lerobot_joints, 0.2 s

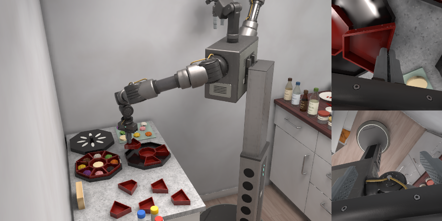R joints 8 144 55 128 -75 77 167, 231 -275 1537, 0 0 -100, 0 -100 0, 110. L joints 73 30 -101 71 -66 -7 41, 563 294 936, 0 0 -100, 100 2 0, 2. Torso joints 939. Base. Camera -502 1705 1936, 45 -79 -42, -88 -48 -3
{"right_j1.pos": 8.4, "right_j2.pos": 144.4, "right_j3.pos": 54.9, "right_j4.pos": 128.0, "right_j5.pos": -75.1, "right_j6.pos": 77.1, "right_j7.pos": 166.6, "right_grip.pos": 100, "left_j1.pos": 72.9, "left_j2.pos": 30.2, "left_j3.pos": -101.4, "left_j4.pos": 70.7, "left_j5.pos": -66.4, "left_j6.pos": -7.4, "left_j7.pos": 41.3, "left_grip.pos": 2, "t1.pos": 939.1, "forward.pos": 0.0, "left.pos": 0.0, "turn_left.pos": 0.0}

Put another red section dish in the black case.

{"right_j1.pos": 8.4, "right_j2.pos": 144.4, "right_j3.pos": 54.8, "right_j4.pos": 127.9, "right_j5.pos": -75.1, "right_j6.pos": 77.0, "right_j7.pos": 166.5, "right_grip.pos": 100, "left_j1.pos": 72.9, "left_j2.pos": 30.2, "left_j3.pos": -101.4, "left_j4.pos": 70.6, "left_j5.pos": -66.4, "left_j6.pos": -7.4, "left_j7.pos": 41.3, "left_grip.pos": 0, "t1.pos": 939.1, "forward.pos": 0.0, "left.pos": 0.0, "turn_left.pos": 0.0}
